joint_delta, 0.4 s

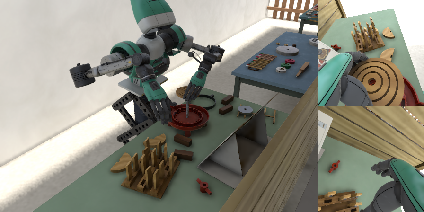R joints 5 95 26 106 78 -80 37, 483 -462 1106, 1 0 -100, 94 -34 1, 96, tips 15 -12 123, 21 106 124, 4 106 125, -13 107 122, -28 104 102. L joints 72 37 -64 117 93 -67 10, 347 -52 972, -37 -15 -91, -34 94 -2, 96, tips 15 22 118, 21 -116 118, 4 -113 121, -12 -108 120, -28 -107 101. Torso joints 232. Base. Camera 1064 -1177 1695, -54 66 -52, 78 62 -3

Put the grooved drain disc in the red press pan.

L492504489509470513502500t496484504i497519506m502509502r501507502 B500500500
